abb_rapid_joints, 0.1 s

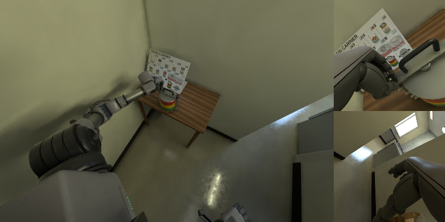R joints -29 12 132 159 54 -170, 361 -267 156, 25 -40 -88, 96 2 27, 96, tips 15 -12 123, 26 105 124, 5 106 125, -16 106 122, -40 102 103. L joints 0 48 91 29 -56 31, 492 588 196, 4 2 -100, -91 -41 -5, 15, tips 17 -32 123, 22 -63 125, 5 -62 125, -12 -43 56, -28 -40 51. Torso joints 587. Base. Head 55 60. Camera 198 55 883, 28 41 -87, 82 -57 0
T_ROB_R: MoveAbsJ [-28.6,12.5,131.8,159.4,53.5,-170.1], vmax, fine, tool0;
T_ROB_R: g_MoveTo 96.0;
T_ROB_R: Set_thumb [15.0,-12.1,123.1];
T_ROB_R: Set_index [25.9,105.4,124.4];
T_ROB_R: Set_middle [5.0,106.3,125.3];
T_ROB_R: Set_ring [-16.1,106.2,121.7];
T_ROB_R: Set_little [-39.7,102.0,103.2];
T_ROB_L: MoveAbsJ [0.5,47.8,91.3,28.6,-55.8,30.8], vmax, fine, tool0;
T_ROB_L: g_MoveTo 15.3;
T_ROB_L: Set_thumb [16.7,-32.3,123.3];
T_ROB_L: Set_index [21.9,-62.8,124.9];
T_ROB_L: Set_middle [5.0,-62.4,124.9];
T_ROB_L: Set_ring [-11.8,-43.2,56.0];
T_ROB_L: Set_little [-27.7,-39.7,50.8];
Set_torso [586.7];
Set_base [0.0,0.0,0.0];
Set_head [55.4,60.1];

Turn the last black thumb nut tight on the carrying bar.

T_ROB_R: MoveAbsJ [-28.5,12.5,131.8,159.4,53.5,-170.1], vmax, fine, tool0;
T_ROB_R: Set_thumb [15.0,-12.0,123.1];
T_ROB_L: MoveAbsJ [0.5,48.1,91.5,29.1,-55.8,30.4], vmax, fine, tool0;
T_ROB_L: g_MoveTo 11.1;
T_ROB_L: Set_thumb [16.7,-32.2,123.3];
T_ROB_L: Set_index [21.9,-62.9,124.9];
T_ROB_L: Set_ring [-11.7,-43.3,56.0];
T_ROB_L: Set_little [-27.3,-39.4,51.2];
Set_base [0.1,0.2,0.0];
